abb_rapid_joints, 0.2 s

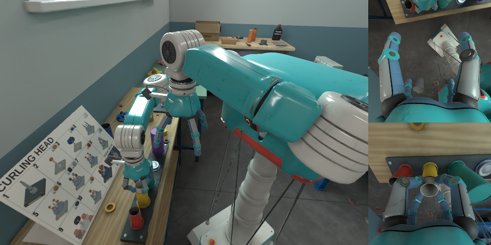R joints 74 29 -67 72 -102 88 49, 528 -113 116, -1 1 -100, -99 -12 1, 32, tips 0 -22 123, 22 0 123, 0 23 124, -23 0 123. L joints 106 23 -66 78 -75 100 -10, 418 -24 356, 0 0 -100, -1 -100 0, 126, tips 0 73 123, 73 0 123, 0 -73 123, -73 0 123. Torso joints 528. Base. Camera 619 308 663, -44 -70 -57, -85 52 2
T_ROB_R: MoveAbsJ [73.6,28.9,-67.2,71.9,-101.6,88.0,48.8], vmax, fine, tool0;
T_ROB_R: g_MoveTo 31.5;
T_ROB_R: Set_thumb [0.0,-22.1,123.4];
T_ROB_R: Set_index [22.2,0.0,122.8];
T_ROB_R: Set_middle [0.0,22.8,123.8];
T_ROB_R: Set_ring [-23.3,0.0,123.1];
T_ROB_L: MoveAbsJ [105.7,22.5,-66.1,78.1,-75.5,100.5,-10.3], vmax, fine, tool0;
T_ROB_L: g_MoveTo 126.1;
T_ROB_L: Set_thumb [0.0,72.7,123.1];
T_ROB_L: Set_index [72.8,0.0,123.1];
T_ROB_L: Set_middle [0.0,-72.8,123.1];
T_ROB_L: Set_ring [-72.8,0.0,123.1];
Set_torso [527.8];
Set_base [0.0,0.0,0.0];

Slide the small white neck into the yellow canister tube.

T_ROB_R: MoveAbsJ [73.8,28.9,-67.1,72.0,-101.5,88.2,48.9], vmax, fine, tool0;
T_ROB_R: g_MoveTo 36.3;
T_ROB_R: Set_thumb [0.0,-25.1,123.4];
T_ROB_R: Set_index [25.2,0.0,122.8];
T_ROB_R: Set_middle [0.0,25.8,123.8];
T_ROB_R: Set_ring [-26.3,0.0,123.1];
